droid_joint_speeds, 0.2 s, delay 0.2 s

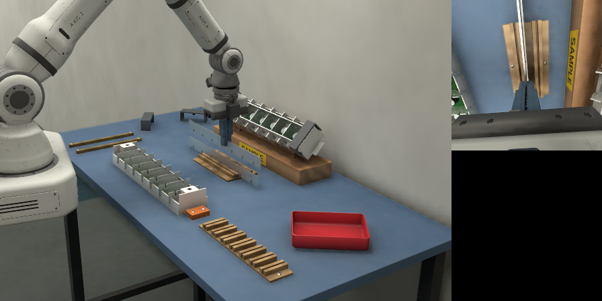R joints -12 41 102 0 37 -90, 593 118 87, 1 1 -100, 98 21 1, 1. Torso joints 532. Base. Camera 35 -1371 670, 33 87 -36, 94 -35 0

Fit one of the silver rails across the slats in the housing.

[0.01, -0.35, 0.69, 0.00, -0.34, -0.01, 1.00, 0.000, 0.000, 0.000, 0.00]
